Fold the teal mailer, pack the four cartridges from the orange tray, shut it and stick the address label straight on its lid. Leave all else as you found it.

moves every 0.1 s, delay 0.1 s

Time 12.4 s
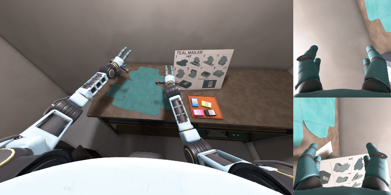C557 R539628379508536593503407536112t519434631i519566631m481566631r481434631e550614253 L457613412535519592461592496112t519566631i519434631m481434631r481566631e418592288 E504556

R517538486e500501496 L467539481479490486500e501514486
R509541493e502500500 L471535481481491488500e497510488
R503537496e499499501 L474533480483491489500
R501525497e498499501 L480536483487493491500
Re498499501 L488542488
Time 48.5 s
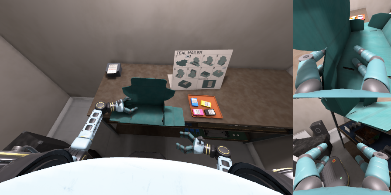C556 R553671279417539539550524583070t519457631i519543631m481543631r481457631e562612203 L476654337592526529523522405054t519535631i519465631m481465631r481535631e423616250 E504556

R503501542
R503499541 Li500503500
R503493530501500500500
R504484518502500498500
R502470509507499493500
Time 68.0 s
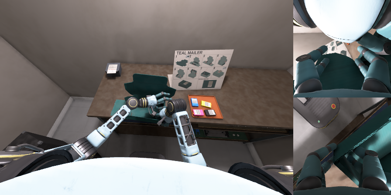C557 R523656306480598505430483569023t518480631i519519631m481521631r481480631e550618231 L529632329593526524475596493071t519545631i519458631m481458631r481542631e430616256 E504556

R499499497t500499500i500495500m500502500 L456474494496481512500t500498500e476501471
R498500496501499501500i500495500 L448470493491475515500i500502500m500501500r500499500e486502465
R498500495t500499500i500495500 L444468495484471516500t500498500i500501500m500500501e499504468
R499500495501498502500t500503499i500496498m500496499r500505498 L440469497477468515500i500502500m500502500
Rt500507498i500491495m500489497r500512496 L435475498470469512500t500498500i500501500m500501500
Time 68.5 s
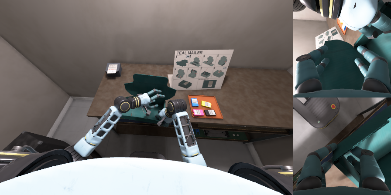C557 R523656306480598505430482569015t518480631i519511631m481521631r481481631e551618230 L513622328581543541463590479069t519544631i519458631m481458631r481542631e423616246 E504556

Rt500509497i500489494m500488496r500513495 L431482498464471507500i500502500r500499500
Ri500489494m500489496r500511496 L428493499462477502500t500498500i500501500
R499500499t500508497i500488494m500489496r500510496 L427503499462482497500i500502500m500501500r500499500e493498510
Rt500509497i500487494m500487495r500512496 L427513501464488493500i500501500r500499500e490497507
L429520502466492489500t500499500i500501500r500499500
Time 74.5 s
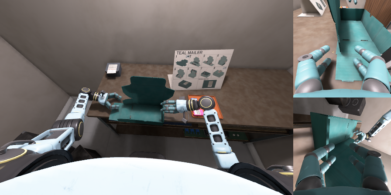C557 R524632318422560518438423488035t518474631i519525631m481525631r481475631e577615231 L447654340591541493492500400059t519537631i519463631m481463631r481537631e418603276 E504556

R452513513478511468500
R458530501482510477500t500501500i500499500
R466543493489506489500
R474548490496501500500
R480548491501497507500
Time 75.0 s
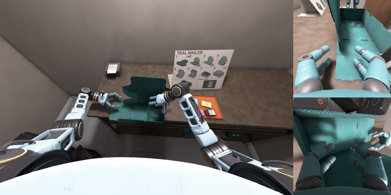C557 R509640322448585505416447512034t518475631i519525631m481526632r481475631e569614252 L447654340591541493492500400059t519537631i519463631m481463631r481537631e418603275 E504556

R485543494503496509500 L509499500499500500500t500498500i500504500m500504500r500496500
R491535497503497507500 L525498502495501501500t500492499i500512499m500512499r500488499
R497527498 L534498496493502501500t500497500i500505500m500505500r500495500
R500522499 L530497480t500500501i500499500m500499500r500501500
R501516498501500501500 L522496465
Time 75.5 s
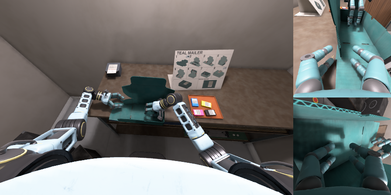C557 R503655321441580505420440508034t518475631i519525631m481526632r481475631e567615248 L453654340591541490491495401047t519533631i519470631m481470631r481530631e420604276 E504556

R501511498t500498500 L517496458t500502500
Rt500495501 L521497462499498499500
Rt500493502r500493502 L530498469499493499500
R498507499t500491503r500491503 L539498478499488500500
Rt500490503r500490503 L547499487500483501500
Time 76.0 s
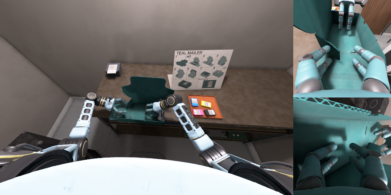C557 R504657322441580506420440507028t518481629i519525631m481526632r481481629e567616249 L462653327591541492495493400055t519535631i519464631m481465631r481535631e423613260 E504556

Rt500488504r500489504 L551499497500480501500e535513460
Rt500487504r500487504 L551500507500479501500i500501501
Rt500486504r500486504 L544500513500481500500
Rt500485504r500485504 L530500513501486500500
Rt500484503 L516500510501491500500
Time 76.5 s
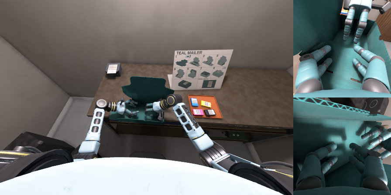C557 R503657322441580506420440507029t518480630i519525631m481526632r481480630e567616250 L481653328589543515520493402054t519535631i519466631m481465631r481535631e435618245 E504556

Rt500483503r500484503
Rr500483503 L493500499500502500500i500499500
Rt501482503r500482503 L475500490500513499500
Rt501481503r500482503 L454500487499522499500
Rr500481503 L436499491499526498500i500498499
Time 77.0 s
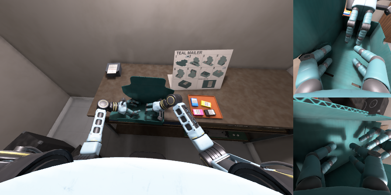C557 R503656322440580506420440507030t519479630i519525631m481526632r481479630e566616250 L480653328589543514519494402054t519535631i519466632m481465631r481535631e436618244 E504556

Rt501480502r500481503 L427499499499524498500t500498500i500503499m500503500r500497500
Rt501480502r500480502 L426498505500518498500t500493499i500512498m500511499r500489499
Rt500479502 L431499502501509499500t500488498i500520496m500518496r500482496
Rr500480502 L439502490505499500500t500497500i500502500m500502500r500498500
L452504473507491500500i500496501r500503501
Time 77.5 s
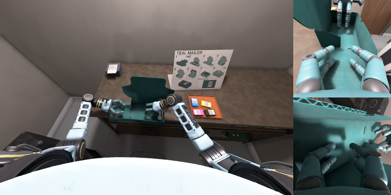C557 R503656322441580506420440507032t519477631i519525631m481526632r481477631e567616250 L454653326591541492494494400034t519527630i519478629m481476629r481524629e421613258 E504556

Rt501479502r500480502 L469504456506485500500t500503501m500493502
Rr500479502 L484502443504482500500
Rt501478502 L494500436501481500500e520504411
L503500434500480500500
Rr500479502 L513500436500479500500
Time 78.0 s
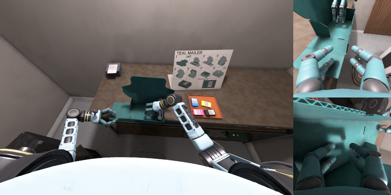C557 R503656323440580506420440507033t519476631i519525631m481526632r481476631e567616250 L444654306590541516517501401043t519530631i519471631m481471631r481529631e422615228 E504556

L517500446500481500500
Rt501478502 L514499465
Rr500479502 L508499483499493499500
Rr500478502
Rt501477501
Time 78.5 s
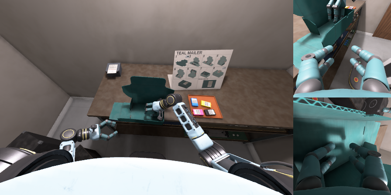C556 R503656323440580506420440507033t519476631i519525631m481526632r481476631e567616250 L447654293586541531533501406043t519530631i519471631m481471631r481529631e432611210 E504556

hold
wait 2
Rt500478502 L501500502
L502500503
hold
Rt501477502 L502501503
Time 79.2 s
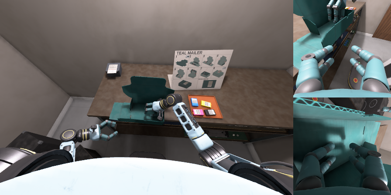C557 R503656323440580506420440507034t519475631i519525631m481526632r481475631e567616250 L448654292586540531534500406043t519530631i519471631m481471631r481529631e432611210 E504556

hold
hold
hold
L516502500504500500500
L529503500506501500500t500501500i500499500m500499500r500501500
Rr500479502 L531503508506501500500
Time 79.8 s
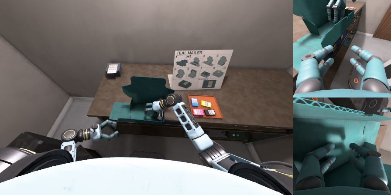C557 R503656323440580506420440507034t519475631i519525631m481526632r481475631e567616250 L450654293586540532534501406043t519530631i519471631m481471631r481529631e433611210 E504556

L523501519504501500500t500502500i500497500m500497500r500503500
L511499531502505500500m500498500
L505499539501510501500t500504500i500496500m500496500r500504500
L505498542500517501500
L509498541500522502500
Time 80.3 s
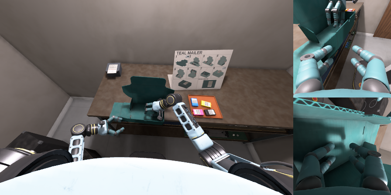C556 R503656323440580506420440507034t519475631i519525631m481526632r481474631e567616250 L457655301588538528527506404048t519533631i519469631m481468631r481533631e434613215 E504556

L517498535500526502500i500496501
L524498526500527503500t500499501m500501500r500499500
L532499514500522502500i500496501m500501500r500499500
Rt500478502 L538499503500515502500t500499500i500499500
Rr500480502 L541500492t500495499i500509499m500508499r500492499
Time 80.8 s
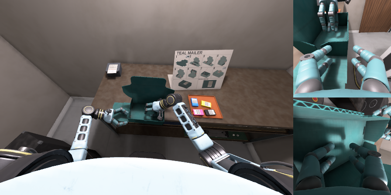C557 R503656323441580506420440507034t519475631i519525631m481526632r481475631e567616250 L465654311592540498495507400051t519533631i519467631m481467631r481533631e426617237 E504556

L539501484t500490498i500517497m500516497r500484497e518502486
L532501481t500485497i500525494m500523494r500477494
L522501481t500500501i500498501m500498501r500502501
L513501487i500490502m500491502r500509502
L504501494t500508502i500484503
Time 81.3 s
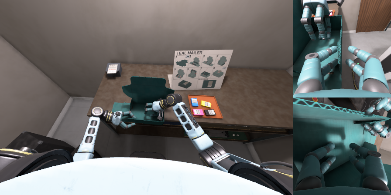C557 R503656323440580506420440507034t519475631i519525631m481526632r481475631e567616250 L477654305591541494491507401029t519524630i519479630m481480629r481519629e431618234 E504556

L488500504i500489501
L471500512i500493500
Rt501478501 L452500514
L441500510499499500500t500506500i500493500m500494500r500506500
L444497498493490499500i500498500r500506500
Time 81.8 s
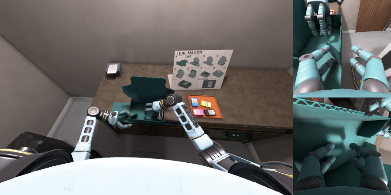C557 R503656323440580506420440507034t519475631i519525631m481526632r481475631e567616250 L468654306591540494491507401049t519530631i519464631m481471631r481529631e429617235 E504556

L454494486486481498500t500506500m500493500r500507500
L462494475481472497500t500507500i500497500m500492500r500509500
L466495470479469497500m500493500r500507500e512492448
Rr500479501 L465501466481472497500t500507500i500495500m500492500r500508500e513490451
L464508465485477497500r500505500
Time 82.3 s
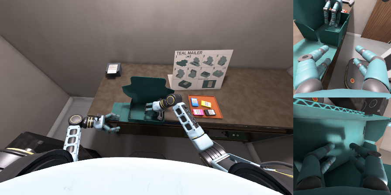C557 R503656323440580506420440507034t519475631i519525631m481526632r481475631e567616250 L451652300591538513519488403064t519540631i519460631m481461631r481539631e425615225 E504556

L467521468490486498500
L473535473
Rt500477501 L482547482
L491551490
L497539496
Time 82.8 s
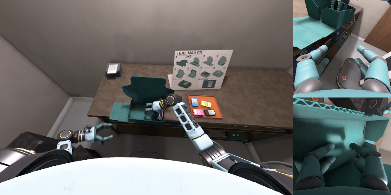C556 R503656323440580506420440507034t519475631i519525631m481526632r481475631e567616250 L439663289590538524534477409070t519543631i519457631m481457631r481543631e426612215 E504556

L501523499
Rr500480501
hold
hold
Rt501478501
L501500504
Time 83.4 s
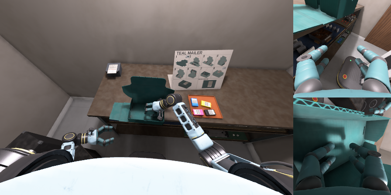C557 R503656323440580506420440507034t519475631i519525631m481526632r481475631e567616250 L439671288589538523534477409070t519543631i519457631m481456631r481543631e425613219 E504556

L502500517
L504500531
Rr500480502 L505500539
L505499538
L503493529501499501500
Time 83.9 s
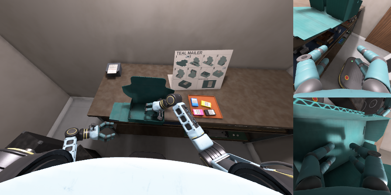C557 R503656323440580506420440507034t519475631i519525631m481526632r481475631e567616250 L440671296589538523534476409070t519543631i519457631m481456631r481543631e425615224 E504556

L500483518503499502500
L500470509508501506500
Rr500481502 L502459504513503511500
L506456503518505515500
Rt500478502 L511458502521507517500i500499500
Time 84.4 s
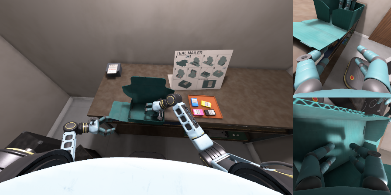C557 R503656323440580506420440507034t519475631i519525631m481526632r481475631e567616250 L440661302587543526534487407070t519543631i519457631m481456631r481543631e424615225 E504556

L516462502522507518500
L520466501522507519500i500499499
L524471501521506520500e517493475
L528475502521506521500t500502500i500498499m500499500r500502500
L533481503521505522500
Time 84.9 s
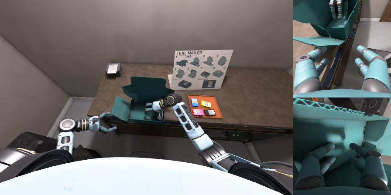C557 R503656323440580506420440507034t519475631i519525631m481526632r481475631e567616250 L446648302576556532524522405072t519543631i519456631m481456631r481543631e428612214 E504556

L536486504521505522500t500502500i500497500m500498500r500503500
L538492505520505521500m500498500r500502500
L538495506519506522500r500501500
L533498509518506522500
L528500512517506522500i500502501m500501500r500499500
